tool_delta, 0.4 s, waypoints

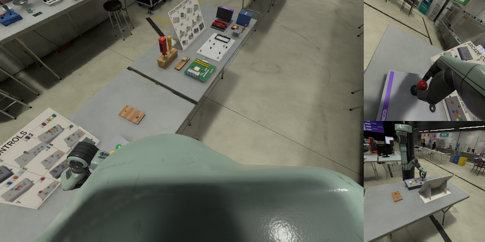R -439 700 41, 0 100 0, -89 0 -46, 15, tips 19 31 148, 20 79 150, 8 53 77, -13 50 68. Base. Camera 1616, 0 89 46, 100 0 0

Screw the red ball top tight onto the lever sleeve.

R501500499500500508485t502523494i504477492m500501499r500502499 B500500500
